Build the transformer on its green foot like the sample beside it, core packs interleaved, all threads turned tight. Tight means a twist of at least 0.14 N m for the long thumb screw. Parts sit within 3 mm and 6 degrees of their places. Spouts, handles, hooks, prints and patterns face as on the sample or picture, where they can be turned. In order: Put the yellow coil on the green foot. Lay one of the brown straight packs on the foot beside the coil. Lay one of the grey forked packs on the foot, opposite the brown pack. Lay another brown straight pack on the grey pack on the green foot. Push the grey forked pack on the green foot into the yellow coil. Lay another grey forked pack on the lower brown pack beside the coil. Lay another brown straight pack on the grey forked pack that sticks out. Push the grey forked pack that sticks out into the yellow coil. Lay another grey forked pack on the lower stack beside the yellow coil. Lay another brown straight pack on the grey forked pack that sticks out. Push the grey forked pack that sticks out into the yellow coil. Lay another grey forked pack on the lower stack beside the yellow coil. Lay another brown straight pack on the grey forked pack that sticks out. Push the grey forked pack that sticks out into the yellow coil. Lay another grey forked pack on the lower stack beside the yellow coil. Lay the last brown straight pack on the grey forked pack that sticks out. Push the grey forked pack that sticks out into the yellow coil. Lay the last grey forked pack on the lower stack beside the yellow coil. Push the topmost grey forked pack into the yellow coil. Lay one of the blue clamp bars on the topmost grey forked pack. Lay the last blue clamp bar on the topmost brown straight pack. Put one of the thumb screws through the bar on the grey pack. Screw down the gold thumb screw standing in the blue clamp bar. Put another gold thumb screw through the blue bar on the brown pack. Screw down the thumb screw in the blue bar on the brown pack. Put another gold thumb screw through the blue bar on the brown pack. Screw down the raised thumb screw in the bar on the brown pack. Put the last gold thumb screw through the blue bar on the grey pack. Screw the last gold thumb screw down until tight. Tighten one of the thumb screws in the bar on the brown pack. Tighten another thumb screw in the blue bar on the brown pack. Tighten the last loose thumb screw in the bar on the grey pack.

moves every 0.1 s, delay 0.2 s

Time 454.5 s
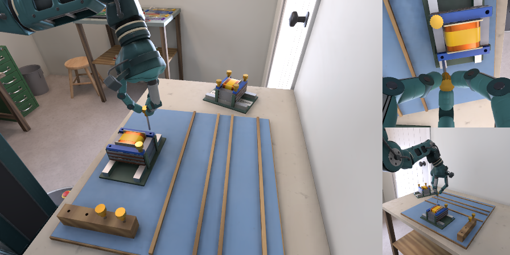C539 R471573360492599508437489577011t500486651i513508651m489507652e399519366

R499503499499500500500
R499505498498500499500t500516491i480487486m520488486
R499506499i480487486
R500504500i480487486
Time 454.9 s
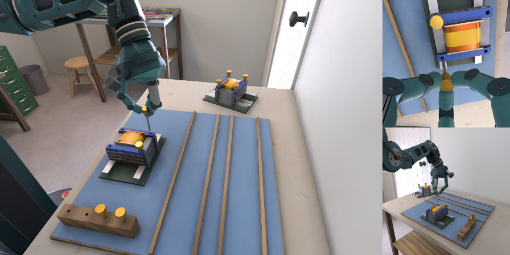C539 R471574360492599507437489577011t500486651i513508651m489507652e399519366

R500503500i479486486m520488486
R500503500t500517491i479486486m521487486
R500503500i479486486
R500503500i479486486m521487486
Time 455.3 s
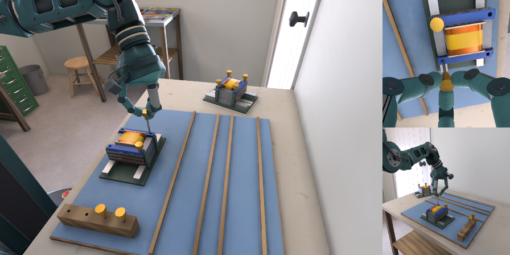C539 R471576360493600506437491577011t500486651i513508651m489507651e398519366

Ri479486486m521487486
Ri479486486m520488486
Ri480486486m520488486
Ri480486486m520488486
R500500500500499500500i480486486m520488486
R500502500500495500500i480486486m520488486
R499505501500491500500i480486486m520488486
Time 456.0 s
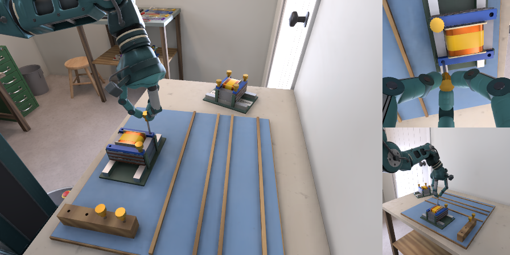C539 R471577360493600506437491577011t500486651i513508651m489507651e398519366

R499506501500490500500i480486486m520487486
R500506501500489500500i480486486
R500506500500488500500i480486486
R500507500500488500500i480486486
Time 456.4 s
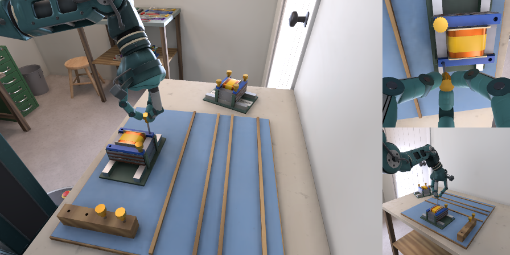C539 R471579360492600506430491570011t500486651i513508651m489507651e397520366

R500504499500492500500i480486486
Ri480486486
R500500500i480486486
Ri480486486
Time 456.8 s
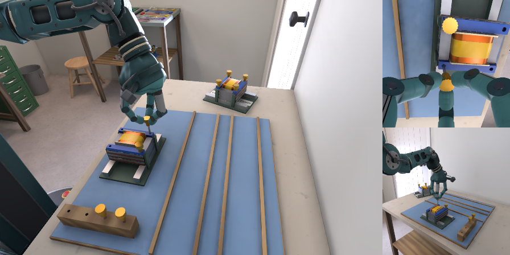C539 R471581360491600504420491559011t500486651i513508651m489507651e396521366

R500500500500499500500i480486486
R500503500500494500500i480486486m520487486
R500507500500487500500i480486486m520487486
R499510500500483500500i480486486m520487486
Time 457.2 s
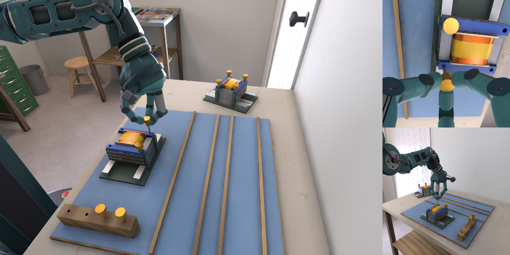C539 R471581360492600504419491558011t500486651i513508651m489507651e396521366

R499510500500483500500i480486486
R500509500500484500500i480486486
R500508500500486500500i480486486
R500506500500490500500i480486486
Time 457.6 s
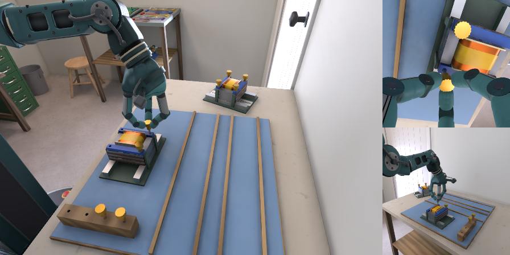C539 R471584360491600503410491543011t500486651i513508651m489507651e394521365

R499505500500494500500i480486486
R500504500i480486486
R499503499i480486486m520487486
Ri480485486m520487487
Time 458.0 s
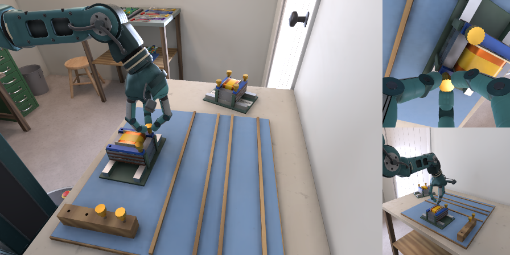C539 R471587361490600501404491526012t500486651i513508651m489507652e394522364

R499503499i480485486m520487487
Ri480485486m520487486
Ri480485486m520487486
R499502499500504501500i480485486m520487487
R499502498502523502500i480485486m520487487
